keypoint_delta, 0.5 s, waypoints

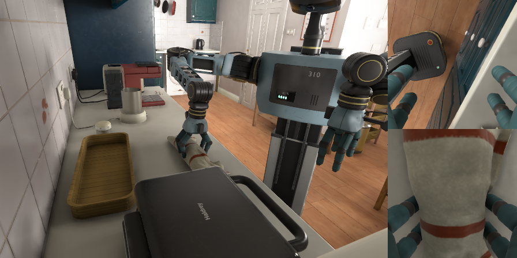R 6 408 734, -9 100 -4, 92 9 37, 64, tips 19 -38 131, 19 42 131, -19 41 131, -19 -37 131. L 373 290 517, 1 100 0, -74 1 -68, 88, tips 19 52 131, 19 -52 131, -19 -52 131, -19 52 131. Base. Camera 442, 1 40 92, 100 -3 0

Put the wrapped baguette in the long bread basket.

R490434496515502506486499494t500510499i500484498m500484498r500516497 L500500500497500497504500503t500500500i500500500m500500500r500500500
